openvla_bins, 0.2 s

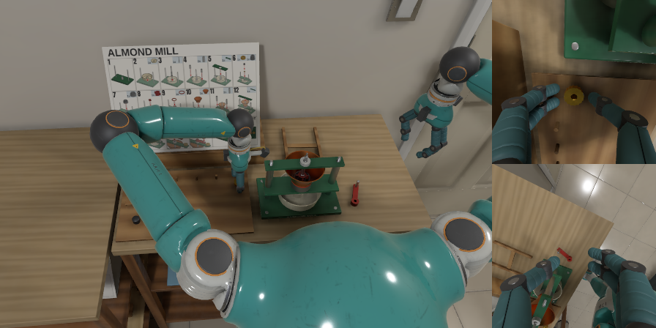R 427 -52 921, -3 64 77, 53 66 -53, 42, tips 0 -30 145, 12 29 147, -12 29 147. L -21 49 1079, -2 64 77, 9 77 -63, 42, tips 0 30 145, 12 -29 146, -12 -29 146. Base. Camera 890, 2 -64 -77

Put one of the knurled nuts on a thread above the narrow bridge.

128 128 128 128 128 128 84 128 128 128 128 128 128 128 128 128 128 128 128 128 128 128 71 128 124 128 128 132 128 128 132 128 128 128 128
